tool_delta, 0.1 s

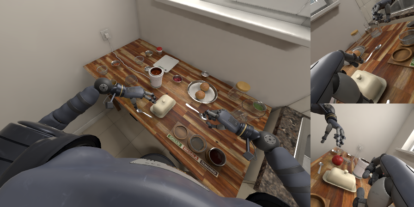R 248 487 211, -54 76 37, -49 -64 59, 11, tips 18 28 106, 17 65 108, 7 43 74, -10 40 66, -21 39 59. L -56 487 300, 36 93 -7, -92 34 -22, 95, tips 15 8 124, 24 -102 125, 6 -102 125, -10 -40 66, -21 -39 60. Base. Head 17 58. Camera 659, 0 85 53, 100 0 0

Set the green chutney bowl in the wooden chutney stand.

R500500500500500500501t500500500i500500500m500500500r500500499l500500500 L501499500500500500499t500500500i500500500m500500500r500500500l500500500 B500500527
